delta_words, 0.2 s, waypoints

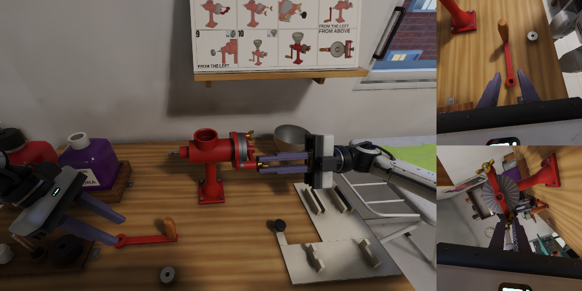R 106 317 335, -100 0 -9, 5 87 -50, 16. L -240 425 229, 53 85 4, 7 0 -100, 40. Base. Head -6 38. Camera 479, 0 61 79, 100 0 0

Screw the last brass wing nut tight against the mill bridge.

R right 0 tipaway 0 open 26 B500500500 E500500
